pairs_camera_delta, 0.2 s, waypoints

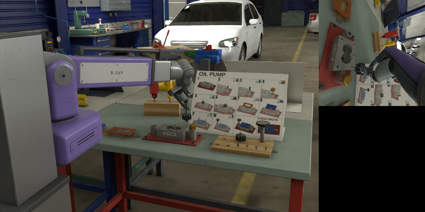R 117 3 1543, 45 78 44, -48 -21 85, 0, tips 15 39 122, 16 61 122, 7 33 73, -8 28 65, -17 31 56. Base. Camera 563, -3 -96 -27

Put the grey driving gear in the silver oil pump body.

position x=-50 y=+5 z=+7 rotation rx=+0.0 ry=-10.6 rz=-2.6 grip=+1 thumb thumb_x=+2 thumb_y=+16 thumb_z=-7 index index_x=+2 index_y=-14 index_z=-4 middle middle_x=+0 middle_y=+0 middle_z=-2 ring ring_x=+0 ring_y=+0 ring_z=-1 little little_x=+1 little_y=+0 little_z=+1 | base forward=+0 left=+0 turn_left=+0.0
